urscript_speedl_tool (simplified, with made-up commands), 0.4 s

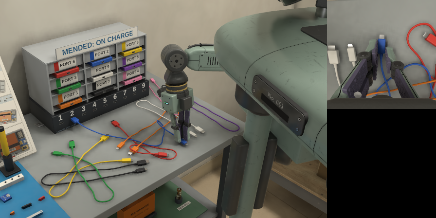R 70 711 1016, 11 98 -14, -77 0 -63, 12. Base. Camera 737, 1 52 85, 100 -2 0

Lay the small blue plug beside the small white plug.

speedl(in_tool([-0.001, 0.001, 0.008, 0.00, 0.00, 0.00]), a=5)
rq_move(255)
set_base([0.000, 0.000, 0.000])
